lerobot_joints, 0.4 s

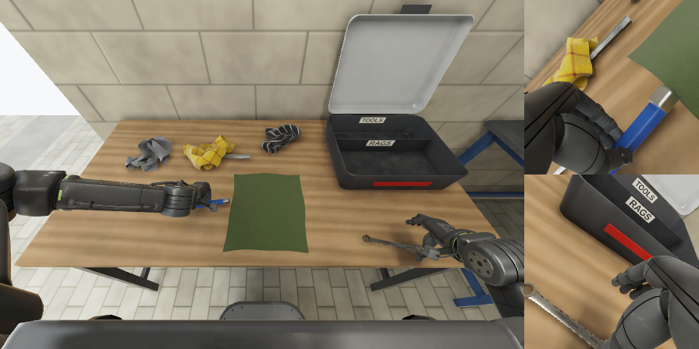R joints -45 37 38 139 39 -70 22, 306 -404 103, 0 0 -100, 97 -24 0, 81, tips 13 -10 103, 18 89 104, 3 90 105, -11 90 102, -24 88 86. L joints 84 52 -123 121 21 -58 98, 456 185 42, 1 0 -100, -100 4 -1, 10, tips 14 -26 104, 16 -49 106, 4 -48 105, -10 -43 101, -24 -44 92. Torso joints 768. Base. Head 0 52. Camera 127 0 612, 62 0 -79, 0 -100 0
{"right_j1.pos": -44.9, "right_j2.pos": 36.8, "right_j3.pos": 38.5, "right_j4.pos": 139.5, "right_j5.pos": 38.7, "right_j6.pos": -69.6, "right_j7.pos": 22.4, "right_grip.pos": 100, "right_thumb_x.pos": 12.6, "right_thumb_y.pos": -10.4, "right_thumb_z.pos": 103.3, "right_index_x.pos": 17.7, "right_index_y.pos": 89.0, "right_index_z.pos": 104.3, "right_middle_x.pos": 3.3, "right_middle_y.pos": 89.6, "right_middle_z.pos": 105.3, "right_ring_x.pos": -10.5, "right_ring_y.pos": 89.9, "right_ring_z.pos": 102.2, "right_little_x.pos": -23.7, "right_little_y.pos": 87.9, "right_little_z.pos": 85.7, "left_j1.pos": 83.7, "left_j2.pos": 52.0, "left_j3.pos": -122.5, "left_j4.pos": 121.1, "left_j5.pos": 21.4, "left_j6.pos": -58.5, "left_j7.pos": 97.5, "left_grip.pos": 12, "left_thumb_x.pos": 14.2, "left_thumb_y.pos": -26.4, "left_thumb_z.pos": 104.2, "left_index_x.pos": 15.8, "left_index_y.pos": -49.3, "left_index_z.pos": 106.0, "left_middle_x.pos": 3.6, "left_middle_y.pos": -48.0, "left_middle_z.pos": 105.0, "left_ring_x.pos": -10.0, "left_ring_y.pos": -43.3, "left_ring_z.pos": 101.4, "left_little_x.pos": -23.7, "left_little_y.pos": -44.0, "left_little_z.pos": 91.6, "t1.pos": 768.3, "forward.pos": 0.0, "left.pos": 0.0, "turn_left.pos": 0.0, "pan.pos": 0.0, "tilt.pos": 52.0}

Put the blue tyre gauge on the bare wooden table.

{"right_j1.pos": -44.9, "right_j2.pos": 36.7, "right_j3.pos": 38.4, "right_j4.pos": 139.4, "right_j5.pos": 38.7, "right_j6.pos": -69.6, "right_j7.pos": 22.4, "right_grip.pos": 100, "right_thumb_x.pos": 12.5, "right_thumb_y.pos": -10.3, "right_thumb_z.pos": 103.3, "right_index_x.pos": 17.8, "right_index_y.pos": 89.0, "right_index_z.pos": 104.3, "right_middle_x.pos": 3.3, "right_middle_y.pos": 89.6, "right_middle_z.pos": 105.3, "right_ring_x.pos": -10.6, "right_ring_y.pos": 89.9, "right_ring_z.pos": 102.2, "right_little_x.pos": -23.7, "right_little_y.pos": 87.8, "right_little_z.pos": 85.8, "left_j1.pos": 84.8, "left_j2.pos": 39.7, "left_j3.pos": -118.6, "left_j4.pos": 117.1, "left_j5.pos": 28.7, "left_j6.pos": -64.3, "left_j7.pos": 100.4, "left_grip.pos": 0, "left_thumb_x.pos": 14.4, "left_thumb_y.pos": -55.4, "left_thumb_z.pos": 90.2, "left_index_x.pos": 16.6, "left_index_y.pos": -28.4, "left_index_z.pos": 96.0, "left_middle_x.pos": 3.9, "left_middle_y.pos": -40.5, "left_middle_z.pos": 101.7, "left_ring_x.pos": -9.8, "left_ring_y.pos": -42.3, "left_ring_z.pos": 101.1, "left_little_x.pos": -23.5, "left_little_y.pos": -44.7, "left_little_z.pos": 91.6, "t1.pos": 768.7, "forward.pos": 0.0, "left.pos": 0.0, "turn_left.pos": 0.0, "pan.pos": 0.0, "tilt.pos": 51.9}
